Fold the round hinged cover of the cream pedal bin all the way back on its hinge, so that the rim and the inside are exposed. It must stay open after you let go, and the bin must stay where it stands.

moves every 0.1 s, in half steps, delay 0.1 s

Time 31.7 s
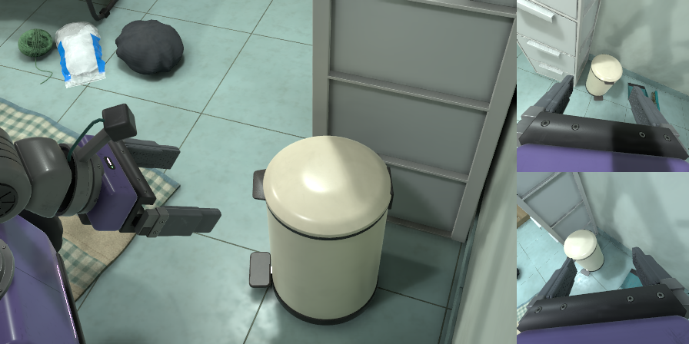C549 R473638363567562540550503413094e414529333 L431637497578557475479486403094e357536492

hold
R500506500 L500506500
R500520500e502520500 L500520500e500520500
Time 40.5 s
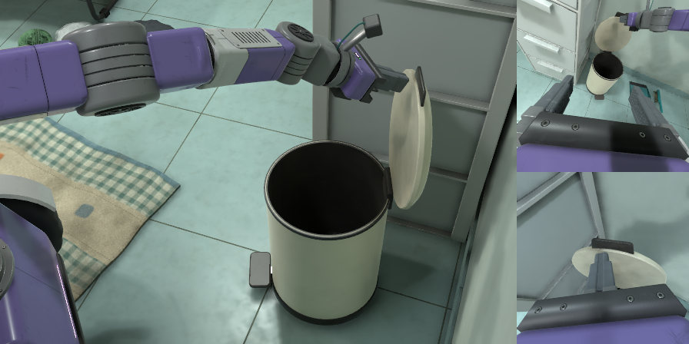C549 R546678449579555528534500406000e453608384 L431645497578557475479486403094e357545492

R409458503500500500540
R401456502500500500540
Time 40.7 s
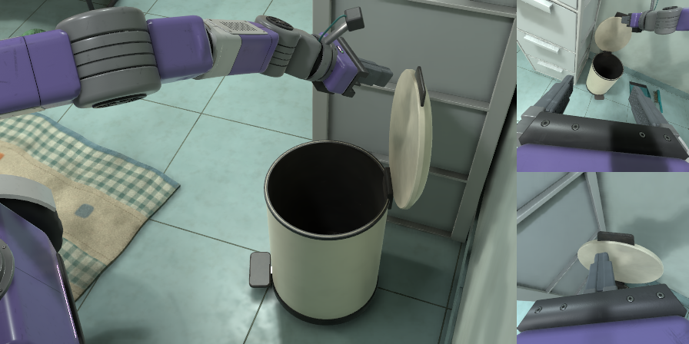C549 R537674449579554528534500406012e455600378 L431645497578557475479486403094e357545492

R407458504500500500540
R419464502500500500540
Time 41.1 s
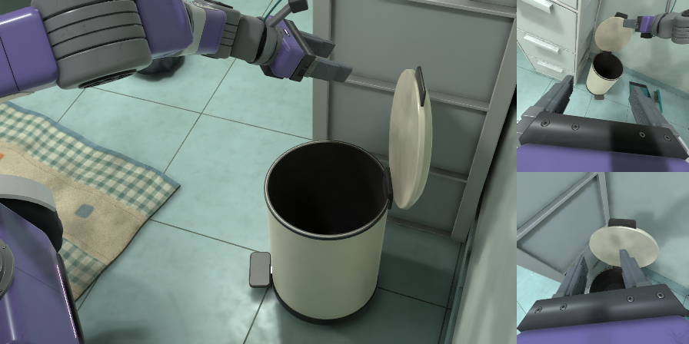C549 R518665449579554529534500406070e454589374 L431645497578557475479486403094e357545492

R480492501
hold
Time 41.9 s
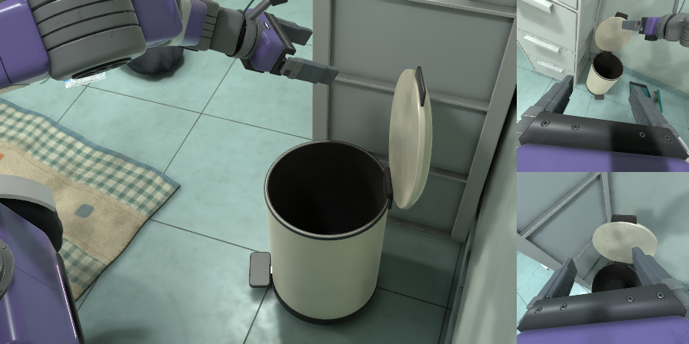C549 R514664449579555529534500406094e454588373 L431645497578557475479486403094e357545492

hold
hold
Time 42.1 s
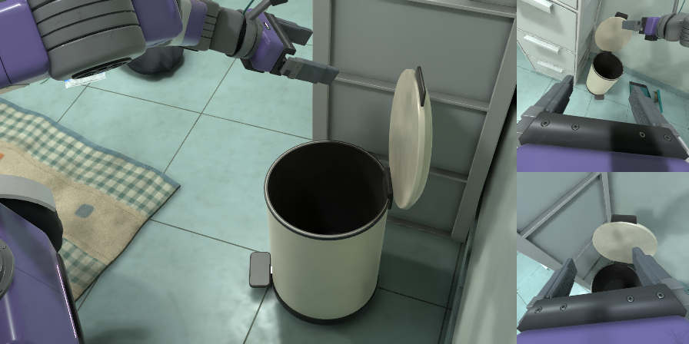C549 R514664449579555529534500406094e454588373 L431645497578557475479486403094e357545492

done
